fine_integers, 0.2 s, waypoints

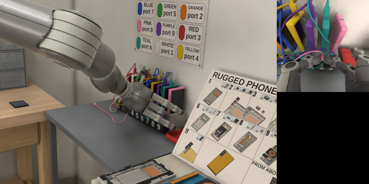R 703 -262 68, 77 -28 -58, -32 -95 3, 6, tips 0 -17 160, 30 94 176, 0 13 161, -30 94 176. Base. Camera -263 -810 473, 80 53 -29, 56 -83 4
70314,-26179,6768,26126,-4149,13431,643,0,-1705,15995,3034,9389,17635,0,1268,16114,-3034,9408,17637,0,0,0

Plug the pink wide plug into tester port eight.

70345,-26093,6657,26127,-4151,13429,0,0,-5,14895,3034,9371,17632,0,-1132,14514,-3034,9474,17587,-1,-3,-2
